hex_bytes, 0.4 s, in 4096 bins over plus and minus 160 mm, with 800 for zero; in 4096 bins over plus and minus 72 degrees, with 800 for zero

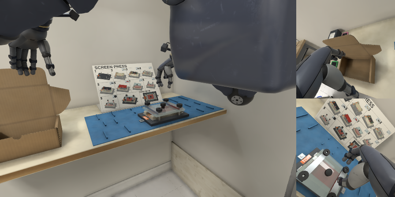R 79 133 723, 0 100 0, -62 0 79, 44, tips 14 17 124, 24 77 125, 6 76 125, -10 40 66, -21 39 60. L -342 34 471, 0 100 0, 90 0 -44, 96, tips 15 12 123, 21 -106 124, 4 -106 125, -13 -107 122, -28 -104 102. Camera 301, -1 27 96, 100 3 0

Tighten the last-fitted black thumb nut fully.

done
